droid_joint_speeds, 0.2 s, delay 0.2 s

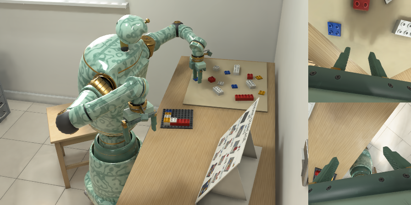R joints 151 79 -108 112 -130 147 -170, 404 -410 234, 0 1 -100, -55 -83 -1, 110. L joints 88 82 -71 134 -128 115 60, 379 339 62, 0 0 -100, 72 -69 0, 46. Torso joints 207. Base. Camera 971 -1417 1144, -37 74 -56, 91 42 -5

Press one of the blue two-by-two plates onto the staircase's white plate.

[0.00, 0.00, 0.00, 0.00, 0.00, 0.00, 0.00, 0.00, -0.10, 0.40, -0.06, -0.06, 0.13, -0.28, -0.25, 0.58, 0.000, 0.000, 0.000, 0.00]
